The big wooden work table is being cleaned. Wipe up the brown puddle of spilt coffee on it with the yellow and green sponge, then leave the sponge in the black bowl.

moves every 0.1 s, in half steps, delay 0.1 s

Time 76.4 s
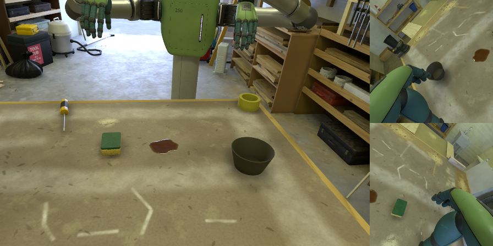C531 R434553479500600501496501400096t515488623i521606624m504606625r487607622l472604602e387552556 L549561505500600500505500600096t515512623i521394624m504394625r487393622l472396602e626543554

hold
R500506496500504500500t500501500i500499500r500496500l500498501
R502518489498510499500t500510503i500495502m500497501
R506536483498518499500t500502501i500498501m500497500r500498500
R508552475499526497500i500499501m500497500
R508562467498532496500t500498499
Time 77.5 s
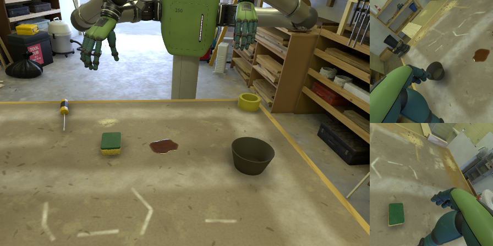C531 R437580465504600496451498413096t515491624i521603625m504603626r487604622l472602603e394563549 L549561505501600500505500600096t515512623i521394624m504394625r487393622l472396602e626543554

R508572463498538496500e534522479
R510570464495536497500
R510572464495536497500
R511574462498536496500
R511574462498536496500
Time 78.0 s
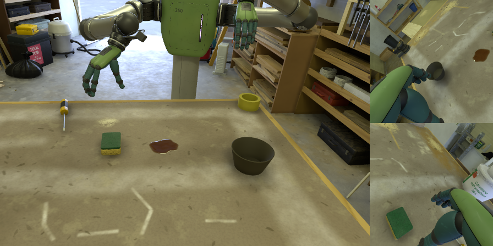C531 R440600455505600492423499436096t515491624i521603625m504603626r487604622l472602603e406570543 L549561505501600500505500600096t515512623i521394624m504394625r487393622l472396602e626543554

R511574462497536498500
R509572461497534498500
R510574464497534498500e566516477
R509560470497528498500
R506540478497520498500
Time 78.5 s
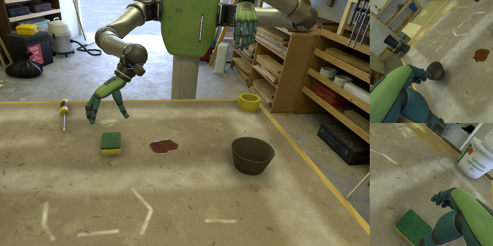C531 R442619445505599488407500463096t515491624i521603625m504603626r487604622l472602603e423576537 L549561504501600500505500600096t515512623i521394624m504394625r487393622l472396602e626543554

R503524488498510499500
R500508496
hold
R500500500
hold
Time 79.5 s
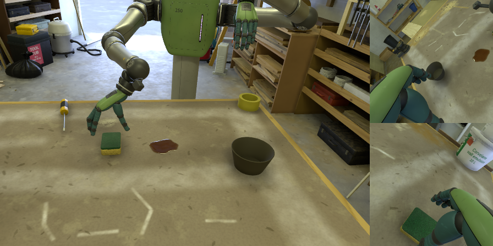C531 R442630444504599487406500467096t515491624i521603625m504603626r487604622l472603603e427580537 L549561505501600500505500600096t515512623i521394624m504394625r487393622l472396602e626543554

R499552502500498500500
R500542500m500496500r500495500
R500534500m500497500l500497502
R500522500i500501500l500496502
Rt500498499m500501500
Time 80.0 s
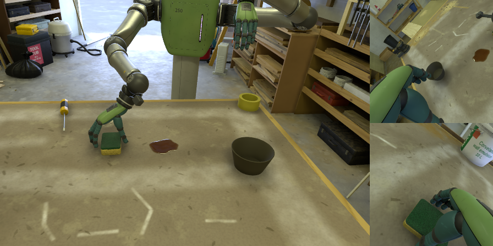C531 R442640444505599487406500466085t515497626i521597625m504597625r488598622l472599605e429585538 L549561505501600500505500600096t515512623i521394624m504394625r487393622l472396602e626543554

Rt500499500i500498501m500499500
Rt500500499i500497500m500497500r500497500
Rt500507500i500491500m500491500r500492500l501496502
Rt500509500i500490500m500488500r500488500l501492503
Rt500510500i500489500m500488500r500488500l500492503
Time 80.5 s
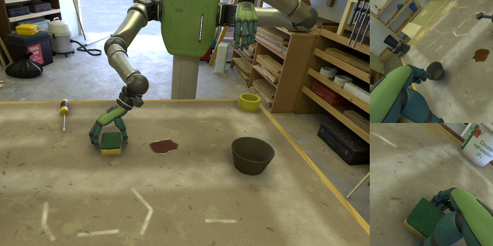C531 R442641445505599487406500466073t515502625i521589626m504590625r488590622l473594607e429585538 L549561505501600500505500600096t515512623i521394624m504394625r487393622l472396602e626543554

Rt500509500i500496500m500495500r500495500l500491502
Rt500507500i500496500m500496500r500496500
Rt500501500i500498500r500495500l500492500
Rt500506500i500494500m500496500r500494500
Rt501511499i500492499m500495499l500496500
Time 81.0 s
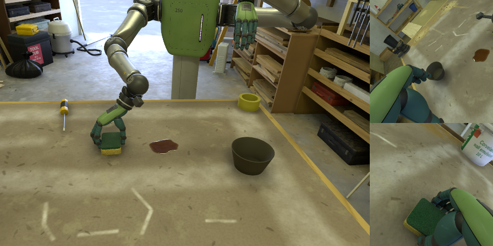C531 R442641445505599487406500466061t515507625i521583626m504582626r488580622l473581609e429585538 L549561505501600500505500600096t515512623i521394624m504394625r487393622l472396602e626543554

Rr500497500l500498500
Rt500512499i500492499m500494499r500495500l500496500
Ri500493500m500494500r500494500l500495500
Rt500506500r500494500l500495500
Rt500504500m500496500r500494500l500496500
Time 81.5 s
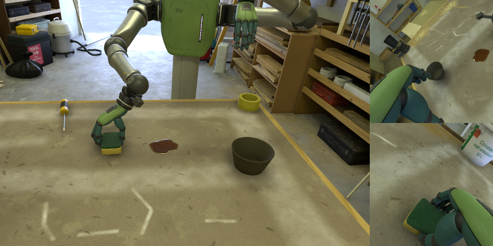C531 R442641445505599487406500466048t515514624i521577625m504577625r488575622l472575609e428585538 L549561505501600500505500600096t515512623i521394624m504394625r487393622l472396602e626543554

Rm500496500r500495500l500496500
Rt500503500i500497500r500495499
hold
R502498501t499503500l500499500
R505486503500498500500
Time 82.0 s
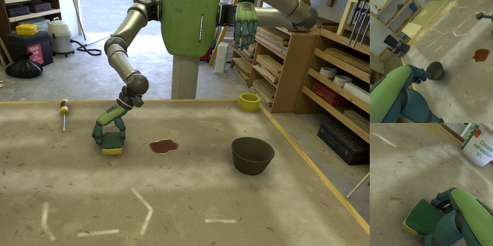C531 R442640445505599487406500466049t516511625i521576626m504574626r487571622l472571609e428585538 L549561505501600500505500600096t515512623i521394624m504394625r487393622l472396602e626543554

R512472507500494500500i500498500
R528458515500488500500e473486502
R544452524500482500500t499504500
R558462532500474500500
R568478539500468500500
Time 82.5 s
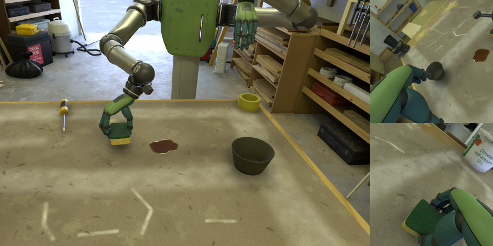C531 R452630450506599487412500453051t515509625i521576626m504574626r487571622l472571609e422583539 L549561505500600500505500600096t515512623i521394624m504394625r487393622l472396602e626543554

R574492540500466500500r500498500
R574498540501466498500
R576502541503468499500e495506504
R577502542502466501500e499504502
R577502539500466500500e502506501
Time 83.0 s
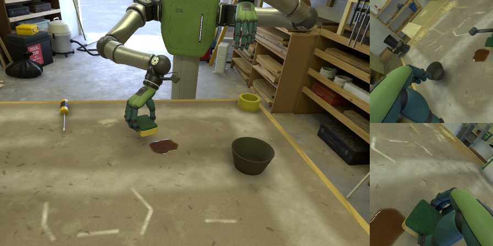C531 R473629461510599490431500427051t515509625i521576626m504574626r487571622l472571609e420586541 L549561505500600500505500600096t515512623i521394624m504394625r487393622l472396602e626543554

R574508540501466498500
R572518539501468498500
R563526536500472500500
R546526525500478500500
R530520516500486500500
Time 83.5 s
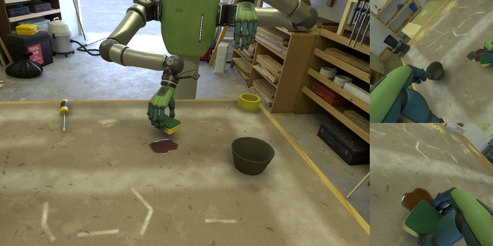C531 R490634471512599493454500411051t515509625i521576626m504574626r487571622l472571609e422590542 L549561505501600500505500600096t515512623i521394624m504394625r487393622l472396602e626543554

R515512509
R505504503501498498500
hold
R498500499500500500500
R498502499
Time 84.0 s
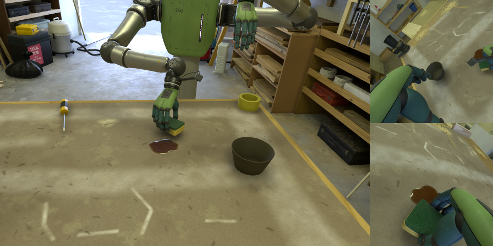C531 R492636472513599494456500410051t515509625i521576626m504574626r487571622l472571609e423591542 L549561505501600500505500600096t515512623i521394624m504394625r487393622l472396602e626543554

R497514493
R494526487
R490528478e503502499
R485524467e504498498
R481514458e506494494
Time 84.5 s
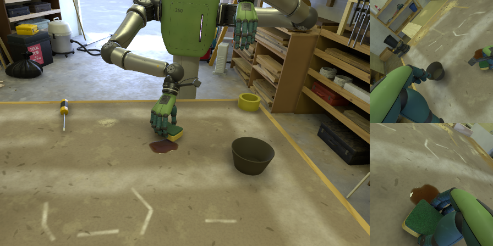C531 R490641467513599494456500410051t515509625i521576626m504574626r487570622l472571609e424591542 L549561505501600500505500600096t515512623i521394624m504394625r487393622l472396602e626543554

R476506451m500499500
R471504447
R472504446
R472502446
R472502446
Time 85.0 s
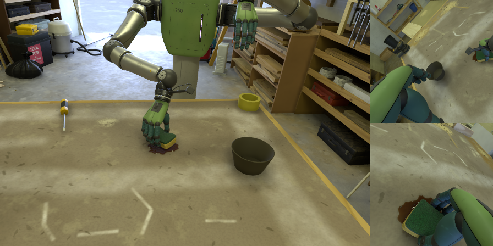C531 R483642454513599494456500410051t515508625i521575626m504573626r487570622l472571609e427589540 L549561505501600500505500600096t515512623i521394624m504394625r487393622l472396602e626543554

R475502445
R484502446
R505502449
R526502457
R545502476
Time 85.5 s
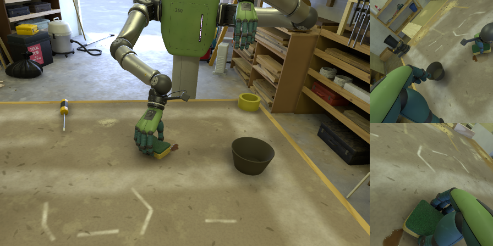C531 R482642440513599494456501410051t515508625i521575626m504574626r487570622l472571609e439585536 L549561505501600500505500600096t515512623i521394624m504394625r487393622l472396602e626543554

R552502494
R548502517e518498497
R540504538
R532504552
R529504557
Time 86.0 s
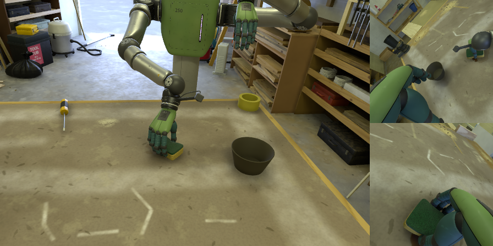C531 R493642445513599494456500410051t515509625i521576626m504574626r487571622l472571609e442586536 L549561505501600500505500600096t515512623i521394624m504394625r487393622l472396602e626543554

R527504556
R525504555
R522504548
R518504539
R512504526
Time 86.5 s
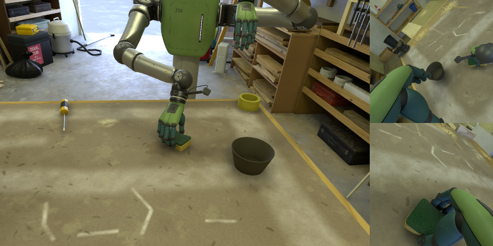C531 R500642458512599493456500410051t515509625i521576626m504574626r487571622l472571609e437590538 L549561505500600500505500600096t515512623i521394624m504394625r487393622l472396602e626543554

hold
hold
hold
Rt500504500i500499500m500501500r501500500l500502500
Rt500499500i500505500m500507500r500508501l500509501
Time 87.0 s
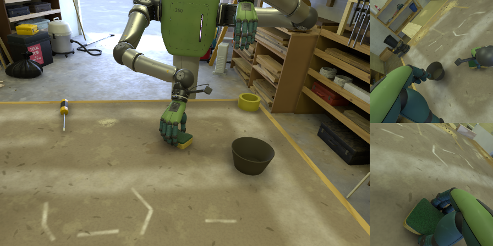C531 R500642459512599494456500410051t515509625i521576626m504575626r487571622l472571609e437590538 L549561505501600500505500600096t515512623i521394624m504394625r487393622l472396602e626543554

Rt500495500i500512500m500513500r500517500l500517500
Rt500494500i500512500m500514500r500517499l500517499
R499502502i500510499m500509499r500513499l501509498
Ri500504499m500506499r500506499l500505498
R499490502t500496500i500505500m500508500r500505500l500506498e496490495
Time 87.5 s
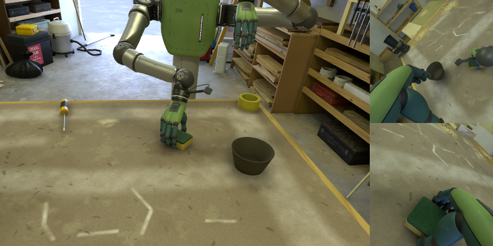C531 R500642459512599494456500410072t515503625i521591625m504590625r487591622l473588609e437590538 L549561505501600500505500600096t515512623i521394624m504394625r487393622l472396602e626543554

R500472500t500491500i500509500m500510500r500509500l499510496e494482494
R498448499t500486498i500513499m500513500r500511500l499513494e491476492
R496426502t500488498i500510499m500511500r500512500e487468490
R481420505502498501500r500507500e473464491
R457434509501494503500m500502500r500504500l499506497
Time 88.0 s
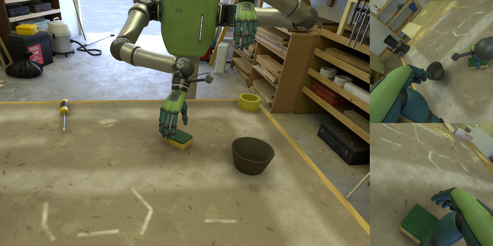C531 R498627460512599494457500410096t515488623i521605624m504606625r487606622l473600605e433583536 L549561505500600500505500600096t515512623i521394624m504394625r487393622l472396602e626543554

R432450512501490505500
R411464516501488505500
R398472518502486504500
R395476519503486507500e407482535
R398476518503486507500e414476537
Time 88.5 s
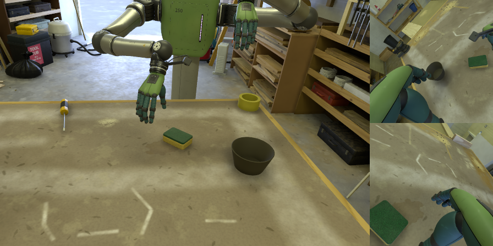C531 R474617464508600496467499405096t515487623i521605624m504606625r487607622l472605602e411579542 L549561505500600500505500600096t515512623i521394624m504394625r487393622l472396602e626543554

R398476518503486507500e418480544
R394476520503486507500e420480547
R397476520501486505500e427480552
R398476518501488505500e431480552
R404476516502488504500
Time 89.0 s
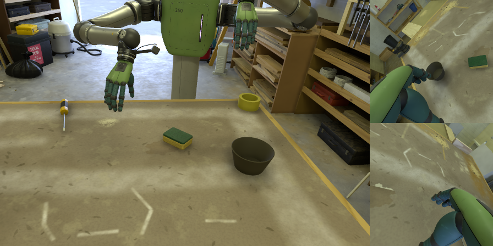C531 R446610469502600499480499402096t515487623i521605624m504606625r487607622l472605602e390573556 L549561505500600500505500600096t515512623i521394624m504394625r487393622l472396602e626543554

R419480514502488504500
R442486511502492504500
R465492507501496503500
hold
R497500501
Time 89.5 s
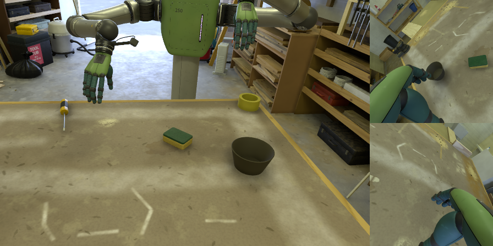C531 R431607472500600500486500401096t515487623i521605624m504606625r487607622l472605602e382571564 L549561505500600500505500600096t515512623i521394624m504394625r487393622l472396602e626543554

hold
hold
L489512491500504500500t500496501i500505501m500505500r500505500l500503502
L477528479499508497500
L464546467499512497500m500505500r500505500l500503502
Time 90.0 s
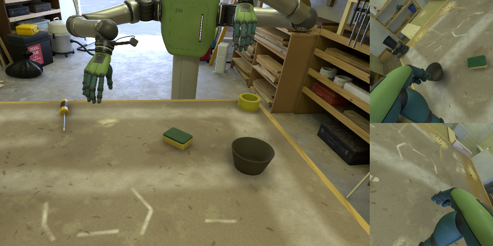C531 R432607472500600500486500401096t515487623i521605624m504606625r487607622l472605602e382571563 L547563502501600500508500600096t515509624i521399625m504398625r488397622l472398604e625544552

L451562457499516497500t500495501i500502500m500500501
L443570451498518496500t500499500i500501500m500501500
L439576447498520496500
L439576447498520496500t500501500i500499500e457528462
L440576448496518495500
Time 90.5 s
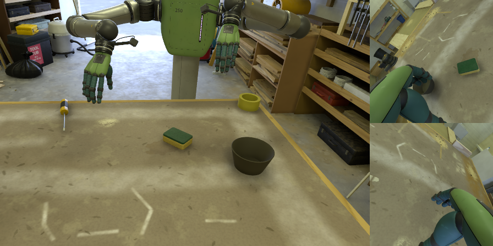C531 R432607472500600500486500401096t515487623i521605624m504606625r487607622l472605602e382571563 L532582489505600499525500597092t515507624i521400625m504400625r488399622l472399604e614552542

L439574447496518495500
L439576447498520496500
L439576447498520496500
L439576447498520496500
L440574448498520496500e441530474
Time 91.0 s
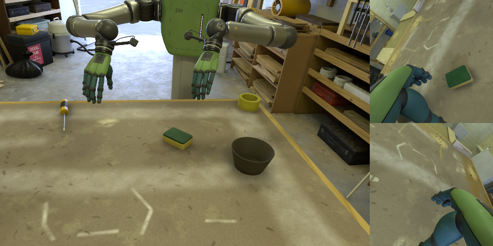C531 R432607472500600500486500401096t515487623i521605624m504606625r487607622l472605602e382571563 L515603474509600496542500591092t515507625i521400625m504400625r488399622l472399604e599562533

L442574446497518498500e439528477
L442570449497516498500
L446566454498516496500
L459550464497512498500
L473534475498508499500
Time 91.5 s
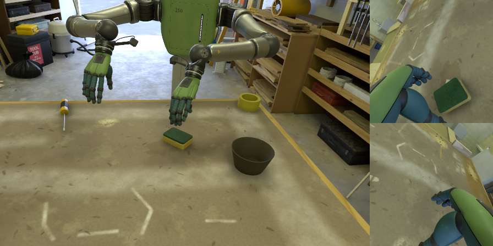C531 R432607472500600500486500401096t515487623i521605624m504606625r487607622l472605602e382571563 L501621462511599493556499583092t515507625i521400625m504400625r488399622l472399604e582570528

L487516487498504499500
hold
L500500500
hold
L500502500
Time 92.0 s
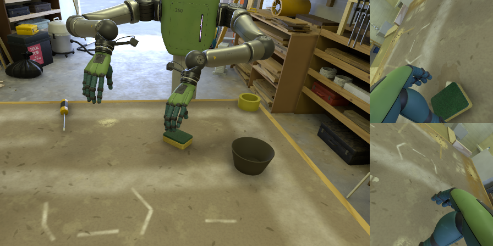C531 R432607472500600500486500401096t515487623i521605624m504606625r487607622l472605602e382571563 L499623460512599492557500582092t515507625i521400625m504400625r488399622l472399604e580571528

L500516500
L502536501t500498500i500503500m500503500r500503500l500502501
L502552501t500496500i500505500m500505500r500505500l500504502
L500558500500502500500t500496500i500505500m500505500r500505500
L500554500t499500500i500501500m500501500l500503501e495520504
